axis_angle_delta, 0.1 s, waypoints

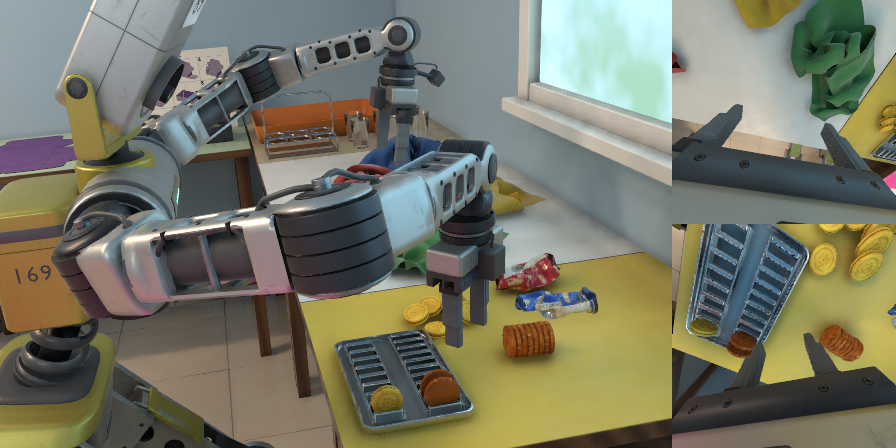R 458 -194 75, 0 0 -100, 74 67 0, 54. L 490 309 181, -14 0 -99, 4 -100 0, 110. Base. Camera 194 -941 514, 13 93 -35, 98 -17 -7

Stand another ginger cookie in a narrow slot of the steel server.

right position: 3.2 1.9 0.0; rotation: 0.00 -0.02 1.00 25.3
left position: 0.0 0.0 -0.1; rotation: -0.17 -0.98 0.04 0.9
base: 0.0 0.0 0.0
